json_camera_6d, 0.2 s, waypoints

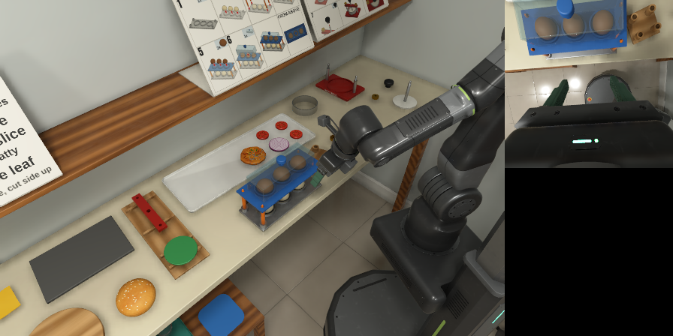R 203 17 1023, -19 50 85, 74 -50 46, 80. Base. Camera 935, -5 -71 -70
{"arm": {"position": [0.203, 0.017, 1.023], "rotation": [-0.649, -0.709, 0.275, 0.738, -0.498, 0.455], "gripper": 0.080}, "base": [0.000, 0.000, 0.000]}

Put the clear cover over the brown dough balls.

{"done": true}
